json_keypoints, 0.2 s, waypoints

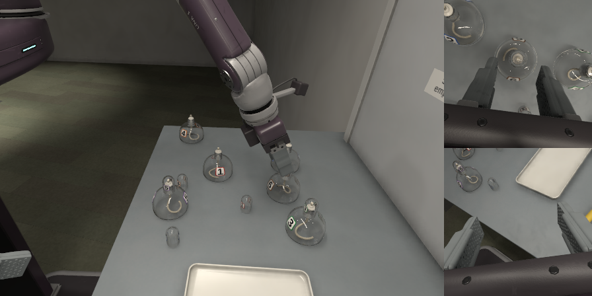R 331 -309 158, 59 57 -57, 65 -76 -8, 94. L 639 28 99, 44 10 -90, 21 -98 -1, 50. Camera 512 -432 423, 0 84 -54, 100 2 3
{"right": {"points": [260.3, -377.0, 226.2, 294.5, -265.6, 162.2, 368.3, -352.0, 153.0]}, "left": {"points": [587.1, 16.4, 206.5, 646.6, -6.2, 98.9, 632.2, 62.3, 99.3]}}

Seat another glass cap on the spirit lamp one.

{"right": {"points": [259.3, -377.1, 226.5, 293.6, -265.9, 162.4, 367.4, -352.3, 153.4]}, "left": {"points": [548.3, 4.3, 197.8, 616.2, -20.2, 95.8, 605.3, 48.9, 96.0]}}
